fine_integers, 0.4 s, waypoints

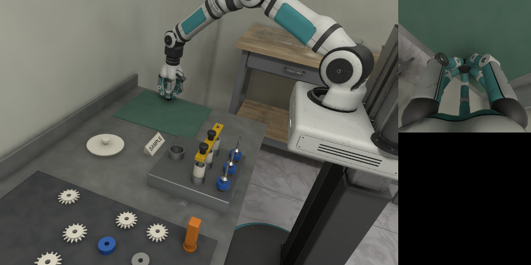R 654 -271 32, 0 0 -100, 99 -11 0, 18, tips 0 -17 145, 16 -5 145, 10 14 146, -10 14 146, -17 -5 145. Base. Camera 274 879 638, 15 -82 -54, -95 -27 15
65404,-27141,3209,-23330,-20995,12,1809,0,-1709,14480,1628,-497,14532,978,1389,14553,-985,1393,14596,-1655,-491,14532,0,0,0

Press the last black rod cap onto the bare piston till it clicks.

63546,-24832,6238,-23330,-20996,13,3559,0,1685,11683,-2873,899,9829,-1772,-2392,9719,1805,-2512,9566,2939,911,9731,7,1,0
